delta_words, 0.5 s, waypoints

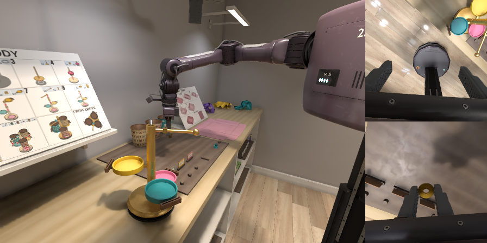R -52 295 804, 0 100 0, -4 0 100, 26. L 24 -78 287, 0 100 0, -12 0 99, 110. Base. Camera 443, 1 29 96, 100 -4 0

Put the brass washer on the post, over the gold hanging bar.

R left 9 up 126 near 149 ccw 1 close 26 L right 0 tipaway 0 B500500500
